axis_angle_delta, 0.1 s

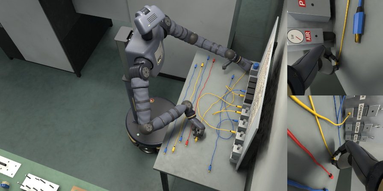R 473 -356 13, 1 -71 -71, 100 0 0, 1, tips 15 36 124, 16 59 126, 7 44 66, -10 40 59, -21 40 53. L 712 310 13, 44 56 -70, -79 62 0, 2, tips 15 -34 124, 16 -58 125, 6 -44 67, -9 -40 59, -21 -40 53. Base. Camera 582 -1163 1689, -27 50 -82, 94 34 -11

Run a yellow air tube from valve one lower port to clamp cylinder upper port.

right position: 0.0 0.0 0.1; rotation: 0.23 0.97 -0.05 0.2; gripper: 0.0; thumb: 0.2 1.5 -0.5; index: 0.3 -1.6 -0.6; middle: 0.0 0.0 -0.3; ring: 0.0 0.1 -0.2; little: 0.0 0.0 -0.1
left position: 0.1 0.1 0.2; rotation: 0.22 0.97 0.15 0.3; gripper: 0.0; thumb: 0.2 -1.4 -0.5; index: 0.2 1.2 -0.5; middle: 0.0 0.0 -0.3; ring: 0.0 -0.1 -0.1; little: 0.0 -0.1 -0.2
base: 0.0 0.0 0.0
